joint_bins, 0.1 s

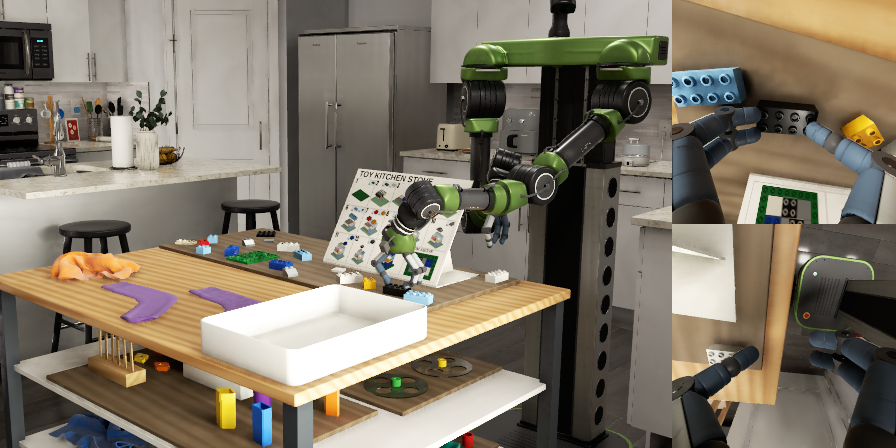R joints -47 -8 140 158 98 26, 332 -12 955, 0 0 -100, -98 -20 0, 50, tips 0 -34 131, 12 33 132, -12 33 132. L joints -18 51 43 37 -78 111, 718 -48 903, 0 0 -100, 10 -99 0, 44, tips 0 30 130, 12 -30 131, -12 -30 131. Torso joints 610. Base. Camera 2262 1168 1410, -72 -67 -18, -68 73 0

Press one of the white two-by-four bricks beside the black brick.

128 128 128 128 128 128 100 128 128 128 128 128 128 128 128 128 128 128 130 128 126 129 58 128 128 128 128 128 128 128 128 128 128 128 128 128
